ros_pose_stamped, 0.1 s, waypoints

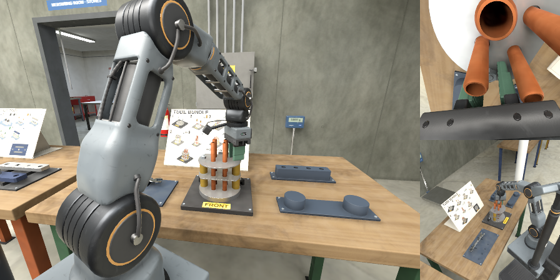R 496 -27 158, 0 0 -100, 67 74 0, 23. Base. Camera -77 -261 392, 83 49 -28, 50 -86 -1
pose: {position: {x: 0.4962, y: -0.0272, z: 0.1577}, orientation: {x: 0.362, y: 0.932, z: 0.001, w: 0.002}}
gripper: {position: 0.0230}
base: {forward: 0.0000, left: 0.0000, turn_left: 0.000}

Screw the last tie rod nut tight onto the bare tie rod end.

pose: {position: {x: 0.4961, y: -0.0275, z: 0.1584}, orientation: {x: 0.226, y: 0.974, z: 0.001, w: 0.001}}
base: {forward: 0.0001, left: 0.0000, turn_left: -0.001}
